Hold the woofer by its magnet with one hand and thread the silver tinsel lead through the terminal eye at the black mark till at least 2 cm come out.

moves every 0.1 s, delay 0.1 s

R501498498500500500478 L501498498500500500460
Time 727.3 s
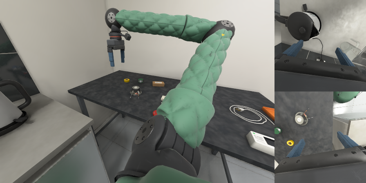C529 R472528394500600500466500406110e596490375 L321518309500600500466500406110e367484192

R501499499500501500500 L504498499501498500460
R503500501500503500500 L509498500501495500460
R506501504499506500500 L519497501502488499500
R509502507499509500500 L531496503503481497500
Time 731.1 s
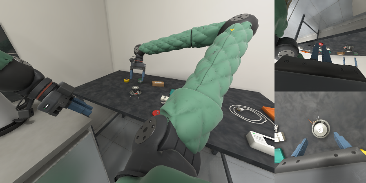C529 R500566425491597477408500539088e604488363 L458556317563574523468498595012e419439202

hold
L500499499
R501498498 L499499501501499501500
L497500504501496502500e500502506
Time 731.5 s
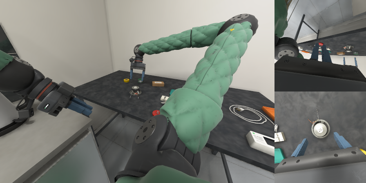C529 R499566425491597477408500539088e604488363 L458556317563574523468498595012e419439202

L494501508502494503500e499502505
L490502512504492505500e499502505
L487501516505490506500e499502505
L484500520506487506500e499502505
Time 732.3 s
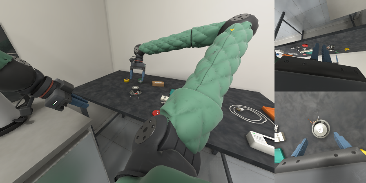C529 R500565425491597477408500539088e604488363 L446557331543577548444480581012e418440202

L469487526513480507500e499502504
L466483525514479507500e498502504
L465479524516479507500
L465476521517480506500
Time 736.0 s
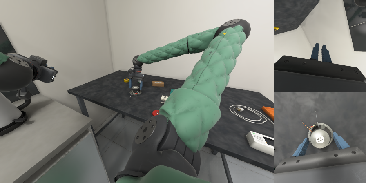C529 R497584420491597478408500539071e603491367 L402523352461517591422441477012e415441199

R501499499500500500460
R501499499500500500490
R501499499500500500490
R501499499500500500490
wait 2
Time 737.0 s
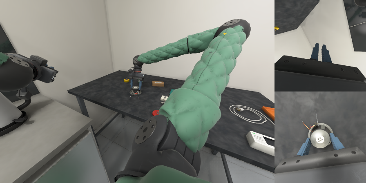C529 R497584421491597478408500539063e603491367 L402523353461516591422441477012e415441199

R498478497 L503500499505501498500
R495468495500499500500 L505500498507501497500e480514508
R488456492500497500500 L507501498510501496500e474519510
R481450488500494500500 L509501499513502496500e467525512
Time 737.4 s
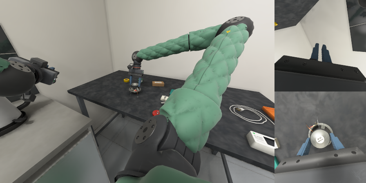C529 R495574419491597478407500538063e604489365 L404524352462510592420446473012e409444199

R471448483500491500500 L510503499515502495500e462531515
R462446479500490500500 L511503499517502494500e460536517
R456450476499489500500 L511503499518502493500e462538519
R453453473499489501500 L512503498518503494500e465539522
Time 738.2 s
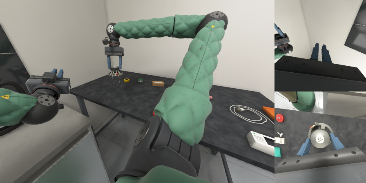C529 R461535400498597476400500509063e586483376 L413527352466472590411477460012e382470209

R447468470499490501500e447481515 L511502497516502494500e483536526
R447469470499490501500e444477510 L510503497515502495500e487534525
R452473473500491501500e447477505 L509502497513502496500e491529523
R455475474500492501500e449479503 L508501497512501496500e493525520
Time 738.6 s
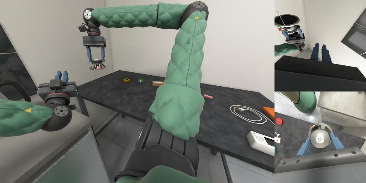C529 R439523388502597476400500494063e566473380 L417529352466456583409494460012e375483218

R460479476500493500500e454493511 L507500497509501497500
R465482480500493500500e458499513 L506501498507501498500
R471485484499494501500e463500510 L504500499505501499500
R474486485499495501500e467504512
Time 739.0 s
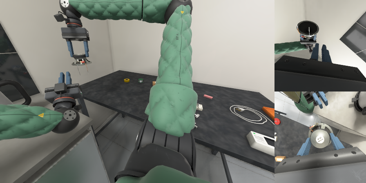C529 R423515379505597477401501483063e548468382 L419530351465447577408503461012e374491224

R480488487500496500500e471504510 L501498498501500500500
R484490490e476498504
R489493492500498501500e482496500
R494495494
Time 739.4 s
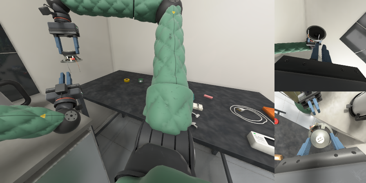C529 R414512374506597476402500478063e539468384 L420530351465446577408504461012e373492225

hold
hold
hold
R500497499
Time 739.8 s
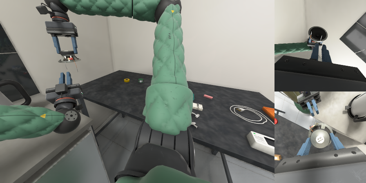C529 R413512374505597476403500477063e537467384 L420530351465446577408504461012e373492225

hold
hold
hold
hold
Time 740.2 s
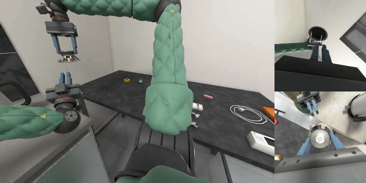C529 R413512374505597476403500477063e537467384 L420530351465446577408504461012e373492225

hold
hold
L500498500501500500500
L499497503503500500500
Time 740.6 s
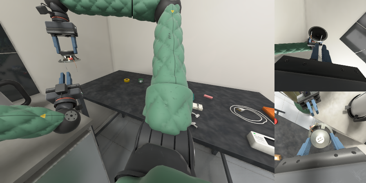C529 R413512374505597476403500477063e537467384 L420530351465446577408504461012e373492225

L497496508504500500500
L496495511506500501500
L495494512506499501500
L496494510505499501500e502509513
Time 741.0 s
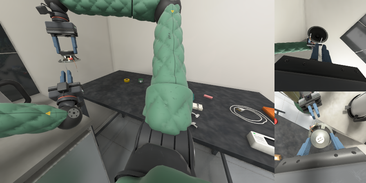C529 R413512374505597476403500477063e537467384 L418529356465441573408506461012e373495228

L496493507504500500500e502505509
L498493505
L499494503
L500496501
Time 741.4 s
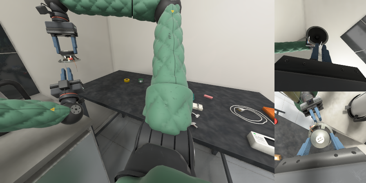C529 R413512374505597476403500477063e537467383 L416527359465438570408508461012e374496230

hold
hold
hold
hold
hold
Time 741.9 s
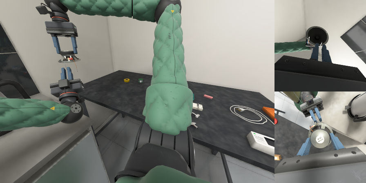C529 R413512374505597476403500477063e537467383 L416526360465438570408508461012e374496231

L500499499500500501497
hold
L501499498500500500497
hold
hold
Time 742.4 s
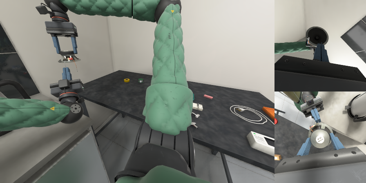C529 R413512374505597476403500477063e537467383 L416527360465438570408507461001e374496231

hold
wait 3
L501497498500500497500
L501496498498501494500
L500495498496501488500e493508495
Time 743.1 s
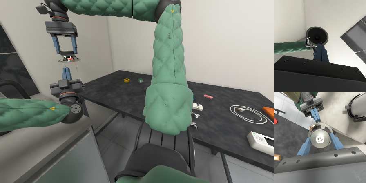C529 R413512374505597476403500477063e537467383 L416526359464439570408509461001e373497230

L499494497494502482500e490510491
L499491497491503475500e485513486
L498489496489504468500e482516483
R501497498 L498488497487505463500e482518481
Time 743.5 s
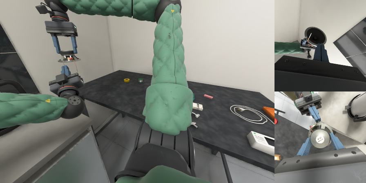C529 R413512374505597476403500477063e537467383 L415524359453456576412528462001e369500225

L497488498485505458500e482520481
L496488498484505457500e484518482
L496488499484506455500e485519485
L495490501484506456500e487522490
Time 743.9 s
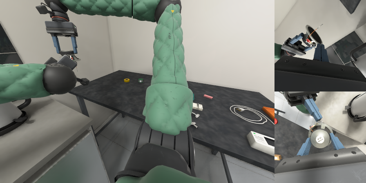C529 R413512374505597476403500477063e537467384 L414520359446504584438566457000e363506217

L495489502484506456500e489524496
L496491503485505458500e491527502
L497493503487505463500e493528507
L497495504489504470500
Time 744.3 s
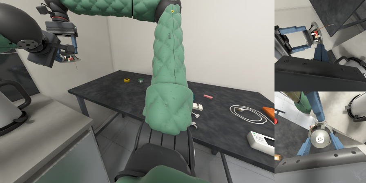C529 R413512374505597476403500477063e537467384 L411516360470550581483581444000e358514214

L497496504492503478500
L499498504496502488500
L499499504
L500499503
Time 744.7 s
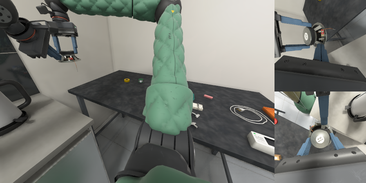C529 R413512374505597476403500477063e538467384 L410515362494566575507576435000e357522217

L499500502500500500500
hold
L500499500
hold
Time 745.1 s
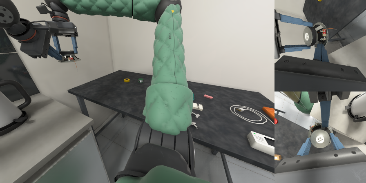C529 R413512374505597476403500477063e537467384 L409515364494566575507575435000e357522218

hold
hold
hold
hold
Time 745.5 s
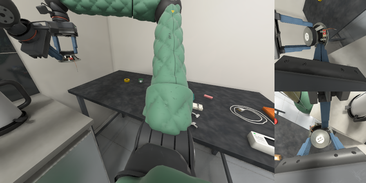C529 R413512374505597476403500477063e538467384 L409515364494566575507575435000e357522218

hold
hold
hold
L501498499
L502498500500499499500
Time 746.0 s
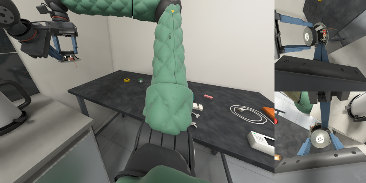C529 R413512374505597476403500477063e538467384 L409515364494566575507575435000e357522218

L503498500500499498500
L503498500500499498500
L503498500
L503498499
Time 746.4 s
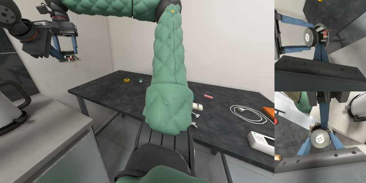C529 R413512374505597476403500477063e537467384 L410515365495566575510575435000e358523219

hold
L502498498
hold
hold
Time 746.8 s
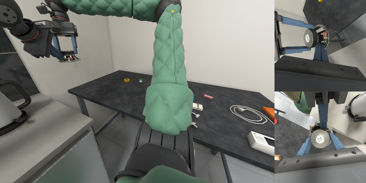C529 R413512374505597476403500477063e537467384 L411515365495566575510575435000e358522220

hold
hold
hold
hold
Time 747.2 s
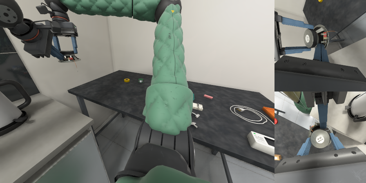C529 R413512374505597476403500477063e537467384 L411515365495566575510575435000e358522220

hold
hold
hold
L502498498
